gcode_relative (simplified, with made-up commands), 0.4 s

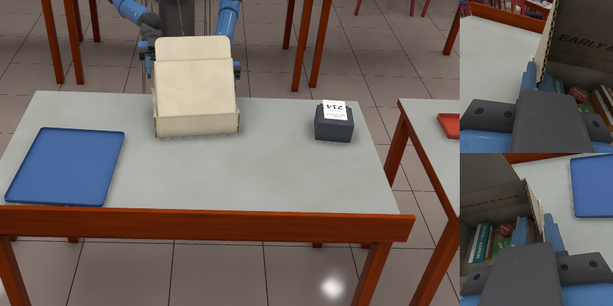R 551 -67 164, 92 8 -38, 9 -100 -1, 25. L 563 190 120, 99 10 -8, 10 -99 1, 6. Base. Camera 2048 33 1045, -77 9 -63, 7 100 5

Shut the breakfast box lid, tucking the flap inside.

T1 G91 G1 X-20.4 Y-36.2 Z19.9 A-16.7 B5.8 C13.0 S54.2
T2 G91 G1 X0.0 Y0.0 Z0.0 A0.0 B0.0 C0.0 S0.5
